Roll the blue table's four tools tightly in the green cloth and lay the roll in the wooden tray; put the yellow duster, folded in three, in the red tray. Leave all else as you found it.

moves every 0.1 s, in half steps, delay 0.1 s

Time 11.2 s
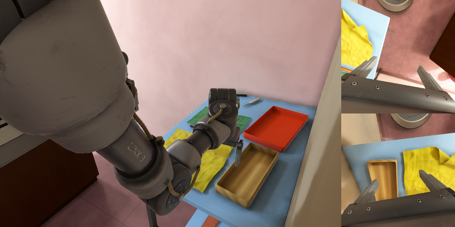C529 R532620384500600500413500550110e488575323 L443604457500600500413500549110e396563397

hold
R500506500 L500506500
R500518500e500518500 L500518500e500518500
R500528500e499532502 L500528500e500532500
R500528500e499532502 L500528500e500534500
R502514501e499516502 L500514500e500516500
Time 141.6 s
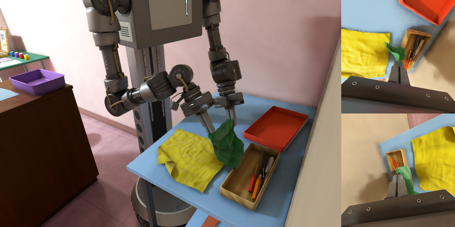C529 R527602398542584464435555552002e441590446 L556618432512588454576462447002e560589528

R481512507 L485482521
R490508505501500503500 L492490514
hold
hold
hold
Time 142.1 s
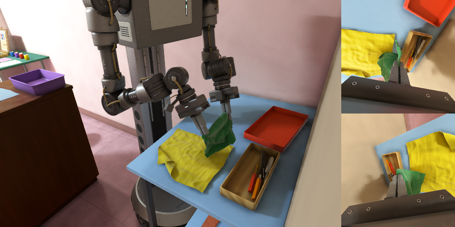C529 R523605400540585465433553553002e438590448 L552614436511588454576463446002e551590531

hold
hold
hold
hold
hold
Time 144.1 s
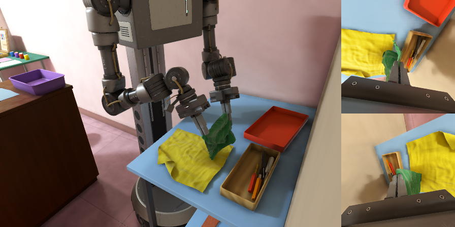C529 R523605400540585465433553553002e438590448 L552615436511588455576463446002e552590531

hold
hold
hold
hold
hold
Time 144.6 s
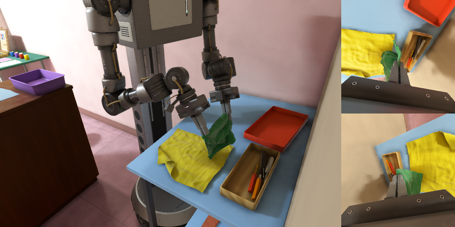C529 R523605400540585465433553553002e438590448 L552615436511588455576463446002e552590531

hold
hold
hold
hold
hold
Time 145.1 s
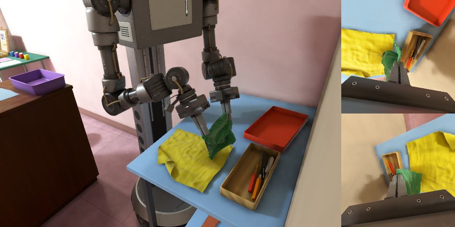C529 R523605400540585465433553553002e438590448 L552615436511588455576463446002e552590531

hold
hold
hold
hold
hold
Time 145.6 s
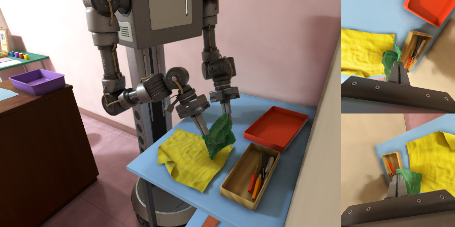C529 R523605400540585465433553553002e438590448 L552615436511588455576463446002e552590531

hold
R506486494498500499500 L505482496497500501500
R513472487 L514462492496500500500
R520462482497500498500 L518446490495498497500
R524460480497500498500 L523440489494498494500
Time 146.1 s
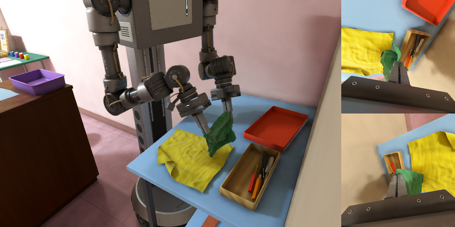C529 R525602398540585465434553552002e442590449 L554611435511588453576462447002e545590530

R527456475497500498500 L529438483494498494500
R530456474498500496500 L533436480493498496500
R531454472494500494500 L536434475488498493500
R532456471493500493500 L536438473485498491500
R531458472493500493500 L536444473484498488500
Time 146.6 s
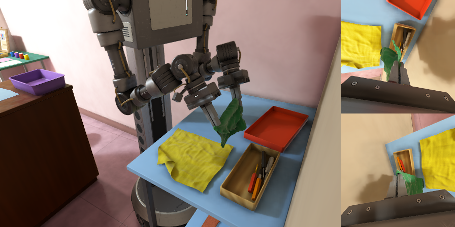C529 R532591392543582462435557551002e454589446 L561594430515584447575455451002e536589520

R531462477494500491500 L536448473485500491500
R527466479494500491500 L534454476486500492500
R522472483494500494500 L524462480490498494500
R512484488 L515478488493498496500
hold
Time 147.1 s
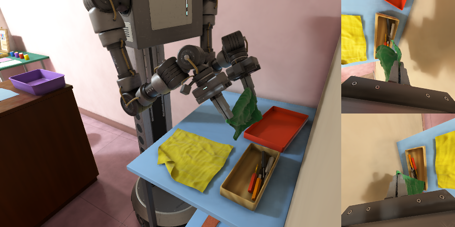C529 R540581386548577458439564547002e460587439 L570582424522575438571444457002e542588513

hold
hold
hold
hold
hold
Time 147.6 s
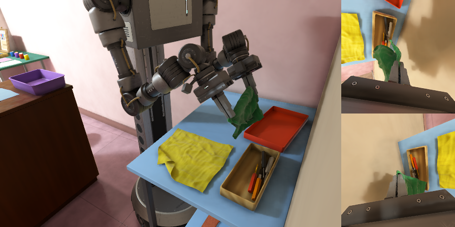C529 R540580386548577458439564547002e461586438 L570581423523574437571443458002e543588513

hold
hold
hold
hold
R498500499
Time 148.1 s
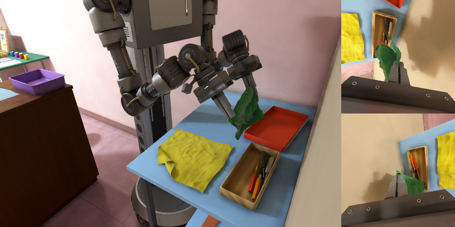C529 R540581386548577458439564547002e461586438 L570581423523574437571443458002e543588513

hold
hold
hold
hold
R500500500
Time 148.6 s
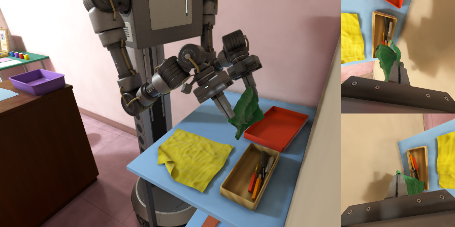C529 R540581385548577458439564547002e461586438 L570581423523574437571443458002e543588513

hold
hold
hold
hold
hold
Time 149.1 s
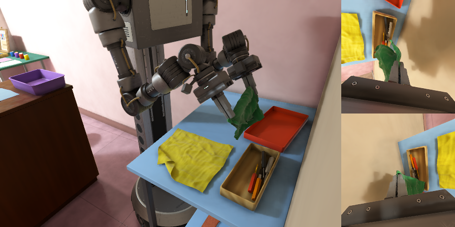C529 R540581385548577458439564547002e461586438 L570581423523574437571443458002e543588513

hold
hold
B499500507
B495500520
L501498503 B491500537
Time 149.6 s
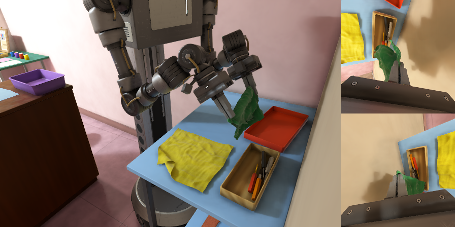C529 R541581386548577458439564547002e461586438 L571581424523574437571443459002e543588514

R501498506 B487499551
L500498507 B484499562
R502498504 L501498506 B482499567
B482499569
B483499568
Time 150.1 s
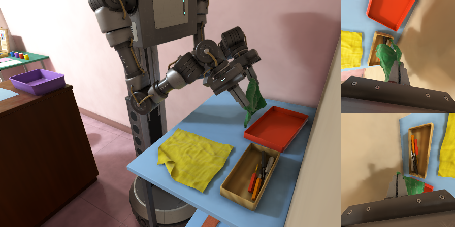C529 R561581408556577469430564533002e473586442 L582581452536574444578443475002e533588535

R498500499 B484499562
B487499552
R498500499 L500500500 B490500538
B495500520
R499502494 L500502496
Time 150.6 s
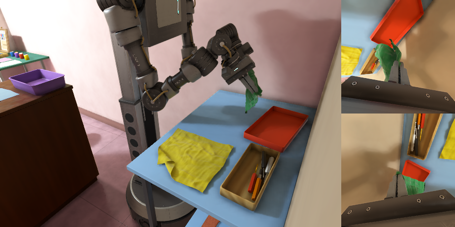C529 R574580431561577480426564519002e481586446 L587581478546574452582443491002e524588548

R500502493 L500502493
hold
hold
hold
hold
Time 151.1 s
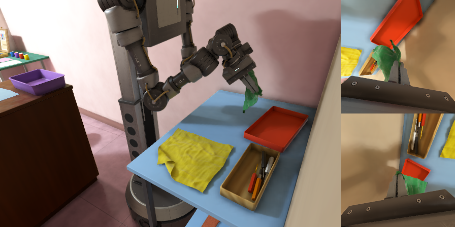C529 R575581430561577481425564519002e481586446 L587581477546574452582443491002e525588549

hold
hold
hold
hold
hold
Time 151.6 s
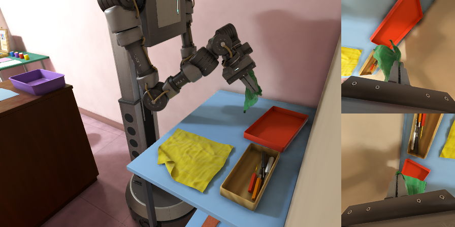C529 R575581430561577481425564518002e481586446 L587581477546574452582443491002e525588549

hold
R486512515506504501500 L493514515506506499500
R471524532511508502500 L487528529513510498500
R461530544514510504500 L482538541515514498500
R456534548516512505500 L482542545518516497500
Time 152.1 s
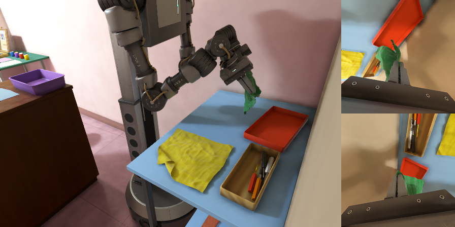C529 R572583433560578482426563523002e478587447 L585584480545576453581443485002e521588550

R453538553518514504500 L480546548521518496500
R452542555520514505500 L480550551523518498500
R449546560522516506500 L476556554524520499500
R445548563522516506500 L473558556526522500500
R442552563522516506500 L468562556524518503500
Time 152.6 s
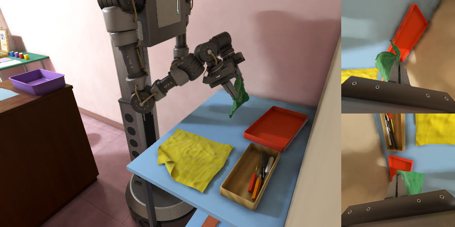C529 R558595449554583489428553545002e462590448 L579598494539584463574447459002e509590559

R441556562523516509500 L462566550521512508500
R440562559519512514500 L457568547519506512500
R442568556513506520500 L453568542517502515500
R442574549509502524500 L450568540516500519500
R441576546507500528500 L446566537516500519500
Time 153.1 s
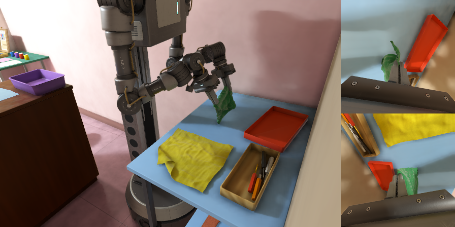C529 R544609463544589497429538559002e451590449 L570614506530592474574461445002e503590569

R439576545505498526500 L445564539515500518500
R442570544502498523500 L447560540516500517500
R442568544504500521500 L447560540516500517500
R442566544504500521500 L448558539516500517500
R443560543504500521500 L452554536512500515500
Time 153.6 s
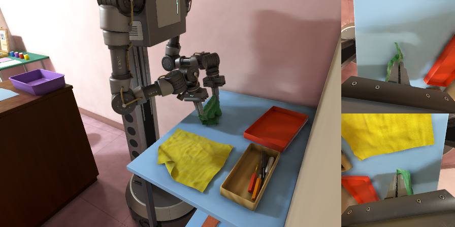C529 R526631476522598500422517560002e443590450 L554632518513599489579483441002e496588578

R447558540502498520500 L452552536510500513500
R451554538500498519500 L456548534510500511500
R456548534498500518500 L461542530508500510500
R460542531498500515500 L464538527506500509500
R467536527499500513500 L470532522505500508500
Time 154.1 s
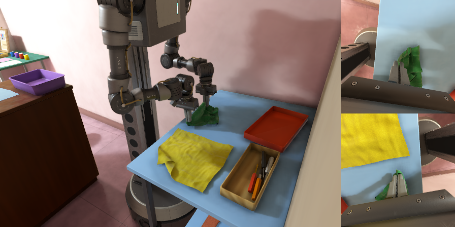C529 R513645486505600500420504560002e442590451 L542645526502600498580497440002e495587587

R479522515499500509500 L481520512504500505500
L492508505
hold
R501500498
L500498500500500500514
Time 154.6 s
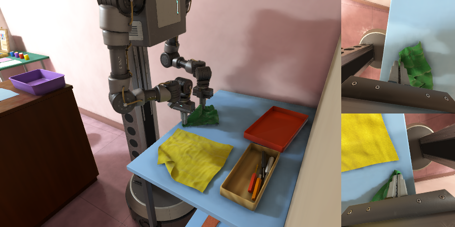C529 R509649489500600500420500560002e442590452 L539649529500600500580500440002e495587588

hold
L500500500
hold
hold
hold
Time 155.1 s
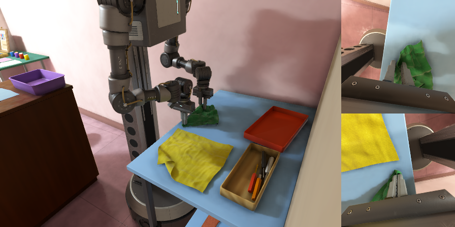C529 R510649489500600500420500560002e442590452 L539649529500600500580500440016e495587588

L501496498500500500514
L502482497
L506466494
L518460485498500496500
L532462475495500492500
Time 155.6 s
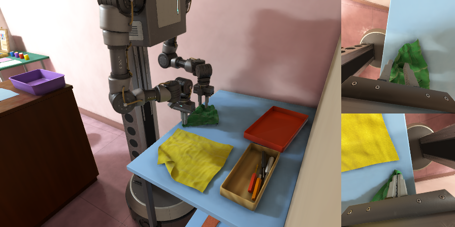C529 R510649489500600500420500560002e442590452 L540644528500600500580500440030e491586585

L542470467494500491500
L544478466493500493500
L542482467494500494500
L533486473494500494500
L519492484
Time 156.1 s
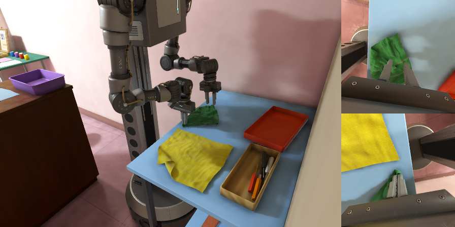C529 R510649489500600500420500560002e442590452 L551637519506600494580491440030e495588577

hold
hold
hold
hold
L506500483494482501500
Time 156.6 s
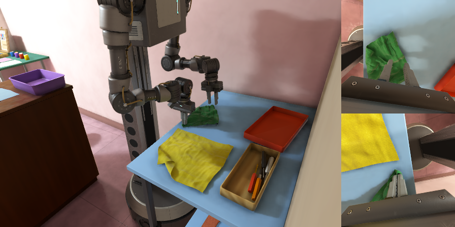C529 R510649489500600500420500560002e442590452 L552637518507599493580490441030e496589576

L512500465489462503500
L518500452485448505500
L519500446484440507500
L521498440482434506500
L522498438481432505500
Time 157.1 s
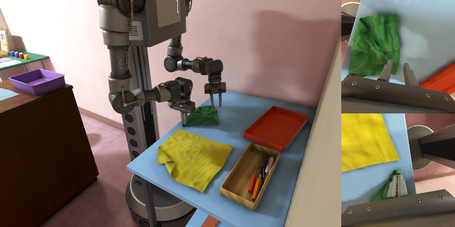C529 R510649489500600500420500560002e442590452 L557637506509598484598489486030e503590573

L524500438480430506500
L524500435480428506500
L522500438480432506500
L520500444482438506500
L517498449485444505500
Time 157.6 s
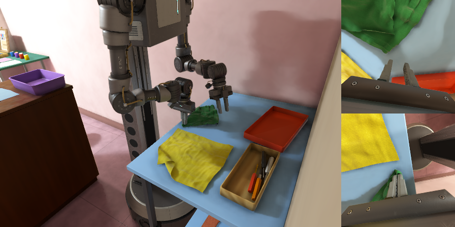C529 R510649489500600500420500560002e442590452 L563637489517595475588497547030e519591572

L516498458486454503500
L507500476492474502500
L501500494
hold
hold
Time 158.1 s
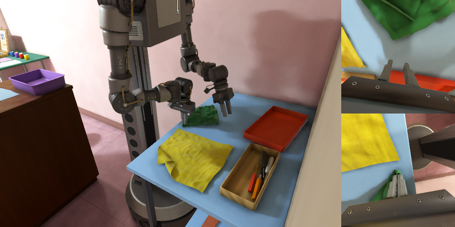C529 R510649489500600500420500560002e442590452 L565637484521594474576501566030e525590570

hold
hold
L486498515504522498540
L471496532510546495540
L460496546516564493540
L456496553520576491540
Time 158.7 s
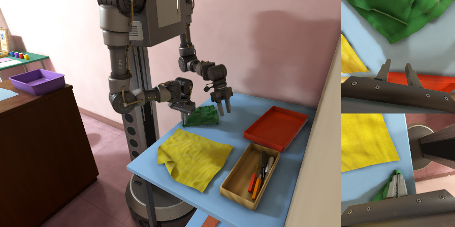C529 R510649489500600500420500560002e442590452 L562636487518595474585498552047e521590573

L452494555522582490540
L451494557522584490535
L454496556522582490500
L455496554521580492500
L459496548519570493500
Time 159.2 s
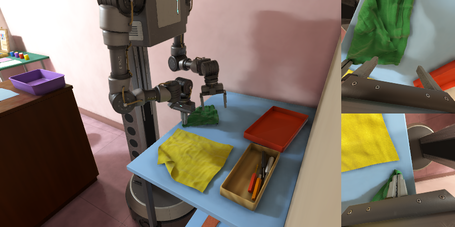C529 R510649489500600500420500560002e442590452 L550635502510598482597486480105e506590577

L466496540516558493500
L482498522509534496500
L496500507
hold
hold
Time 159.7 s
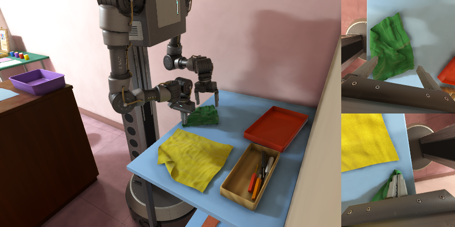C529 R510649489500600500420500560002e442590452 L543634510508599489579487441105e500589580

L508510491502486504460
L517520484504472505460
L523526479506466506460
L523528479506466509500
L520524479505468508500
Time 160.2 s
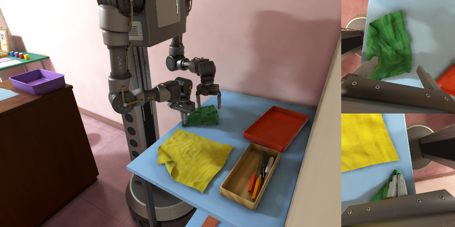C529 R510649489500600500420500560002e442590452 L546638506506600494590492457105e506590574

L516520482503472507460
L509512489502482504460
L502504497502494501467
hold
hold
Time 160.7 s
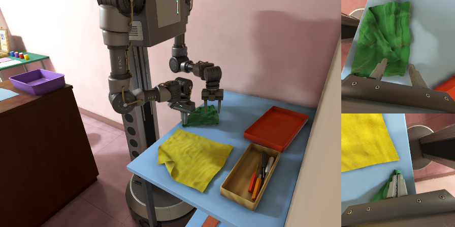C529 R510649489500600500420500560002e442590452 L549642503503600497596497472044e509591570

hold
hold
L500514500501500503500
L500528500504500505500
L502534501505500503500
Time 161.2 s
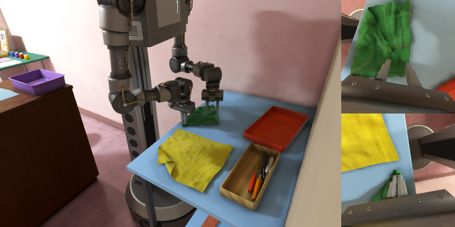C529 R510649489500600500420500560002e442590452 L549644503501600498596498472039e509591570

L502534501503500502500
L499530502
L498522499500500500490
L496510500
L492502502500500500490
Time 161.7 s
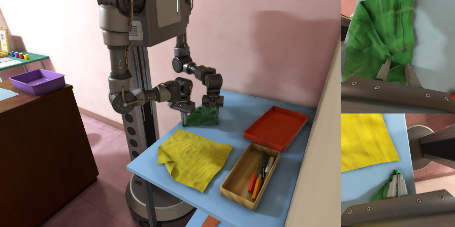C529 R510649489500600500420500560002e442590452 L549651503500600500596500472038e513591571

L489502503500500500490
L491502504500500500490
L491500504500500500490
L489500503500500500490
L492502502500500500490
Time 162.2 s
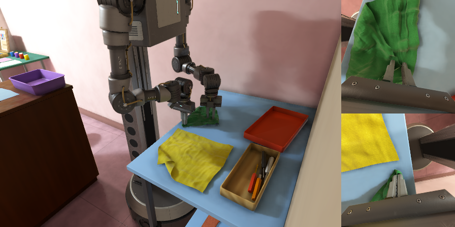C529 R510649489500600500420500560002e442590452 L546651504500600500596500472015e512591572

L496502502500500500492
hold
hold
hold
L499488502
L500472504500502500500
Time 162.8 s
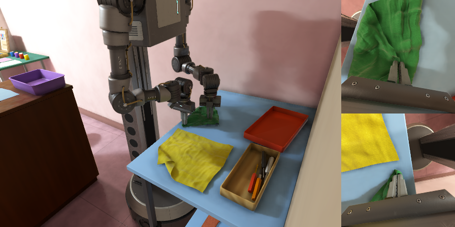C529 R510649489500600500420500560002e442590452 L546651504500600500596500472006e512591573

L504462509498510499500
L507458516496520495500
L505460522495530492500
L507464528494538491500
L508470529494538491495
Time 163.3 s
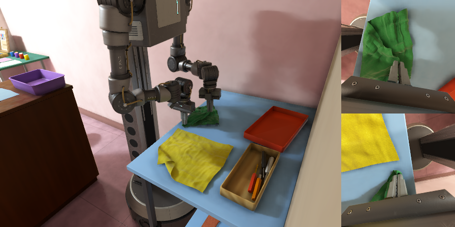C529 R510649489500600500420500560002e442590452 L547640509504600496588494453004e504590575

L507476523495530492500
L504486512496518495500
hold
hold
hold
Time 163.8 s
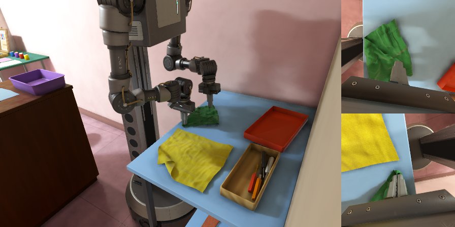C529 R510649489500600500420500560002e442590452 L548637512507599492580490440000e500589577

L498500499500500500540
L497502498500500500540
L495502497500500500540
L493504496500500500540
L493504496500500500540
